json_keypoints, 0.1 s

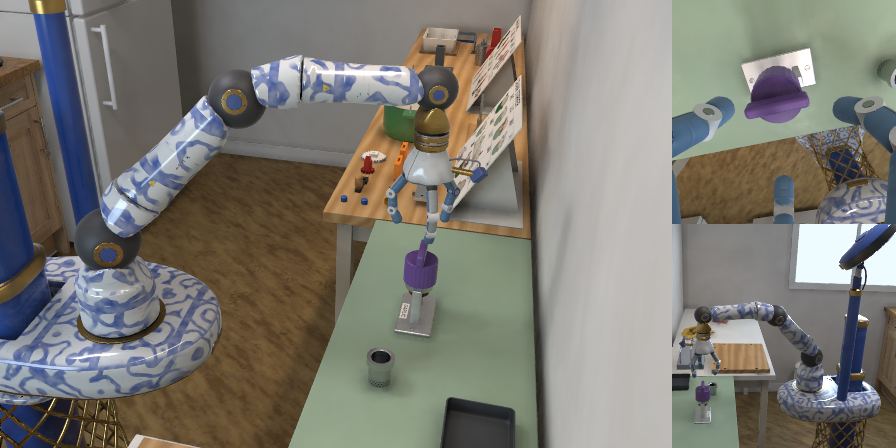R 604 137 218, 1 -1 -100, -75 -66 0, 84, tips 0 -50 147, 43 25 147, -44 25 147. Camera 580 -925 808, -11 86 -49, 99 14 2
{"arm": {"points": [603.4, 138.5, 338.5, 643.2, 171.7, 218.4, 565.5, 103.0, 218.5], "thumb": [0.0, -49.9, 146.7], "index": [42.9, 24.6, 146.8], "middle": [-43.5, 25.1, 146.5]}}

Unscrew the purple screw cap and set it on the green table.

{"arm": {"points": [607.3, 147.3, 298.2, 647.2, 180.5, 178.2, 569.5, 111.7, 178.2], "thumb": [0.0, -50.1, 146.7], "index": [43.9, 25.1, 146.6], "middle": [-44.0, 25.0, 146.6]}}
